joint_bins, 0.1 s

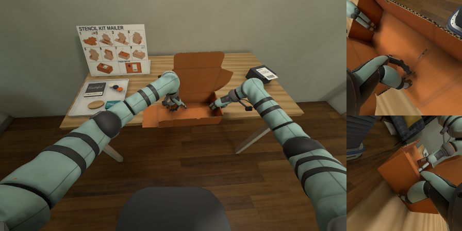R joints 46 41 -23 69 111 -92 -58, 570 -240 801, 22 1 -98, -8 100 0, 5, tips 13 36 102, 17 53 104, 4 54 105. L joints 69 12 -46 59 78 -99 -8, 574 17 811, 13 50 -86, -14 86 48, 51, tips 12 -27 105, 24 -45 102, 5 -136 76. Torso joints 223. Base. Head 0 46. Camera 149 0 1336, 58 0 -82, 0 -100 0

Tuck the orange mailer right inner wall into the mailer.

128 128 128 128 128 128 128 0 128 128 128 128 128 128 128 128 128 128 128 128 128 128 128 128 113 128 128 128 128 128 128 128 128 128 128 128 128 128 128 128
